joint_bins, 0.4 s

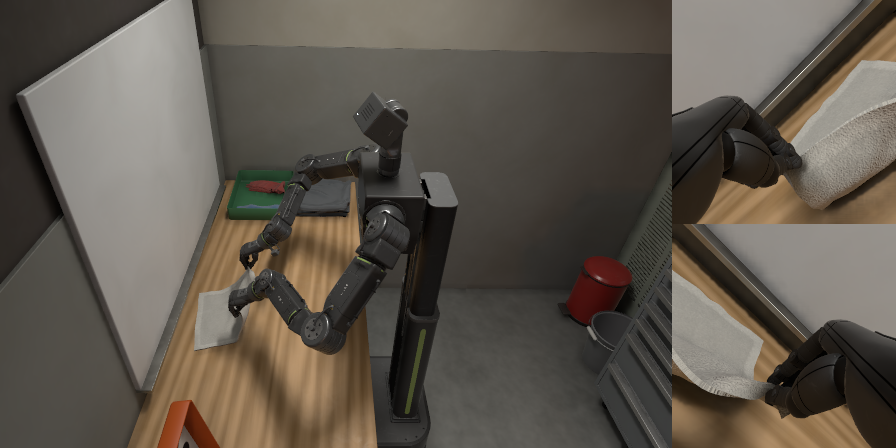R joints 61 38 -98 104 10 -62 89, 528 -100 130, 17 1 -99, 98 7 17, 0, tips 13 30 105, 18 43 106, 4 41 106, -11 38 103, -23 40 92. L joints 38 39 -69 105 7 -61 68, 527 115 127, 17 -3 -98, -98 10 -17, 0, tips 11 -41 102, 18 -37 104, 2 -41 106, -11 -38 102, -23 -40 92. Torso joints 860. Base. Camera 238 1165 1254, -2 -81 -59, -100 1 2

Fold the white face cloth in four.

128 128 128 128 128 128 128 0 128 128 128 128 128 128 128 128 128 128 128 128 128 128 128 128 128 128 128 128 128 128 0 128 128 128 128 128 128 128 128 128 128 128 128 128 128 128 128 128 128 128
